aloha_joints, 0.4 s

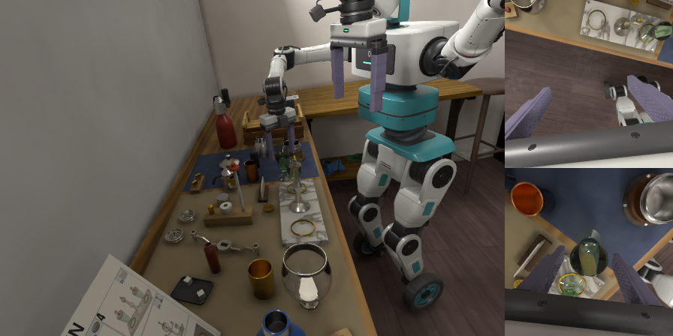R joints 94 14 -100 77 -84 82 -37, 513 -43 928, 0 0 -100, -99 -15 0, 80. L joints -32 136 49 81 126 -101 26, 456 333 1208, 0 0 -100, 0 -100 0, 128. Torso joints 384. Base. Camera 869 909 1430, -21 -86 -47, -94 31 -16
[-0.564, 2.370, 0.860, 1.419, 2.208, -1.760, 0.456, 1.00, 1.636, 0.246, -1.738, 1.339, -1.472, 1.434, -0.644, 0.63, 0.384, 0.000, 0.000, 0.000]

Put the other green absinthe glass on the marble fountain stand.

[-0.564, 2.370, 0.860, 1.419, 2.208, -1.760, 0.456, 1.00, 1.631, 0.247, -1.740, 1.340, -1.476, 1.430, -0.643, 0.56, 0.384, 0.000, 0.000, 0.000]
